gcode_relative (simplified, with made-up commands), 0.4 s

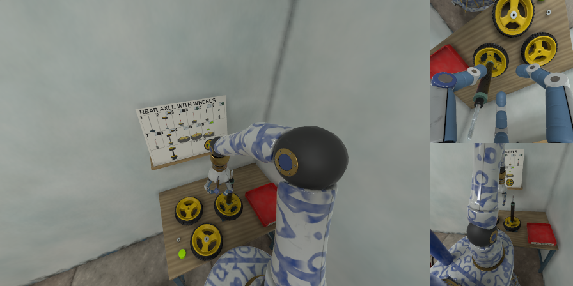R 434 134 974, 0 0 -100, 61 79 -1, 51, tips 0 -34 147, 29 17 146, -29 17 147. Base. Camera 25 151 1573, 78 0 -63, 0 -100 0

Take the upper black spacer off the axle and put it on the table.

G91 G1 X40.8 Y-32.6 Z72.2
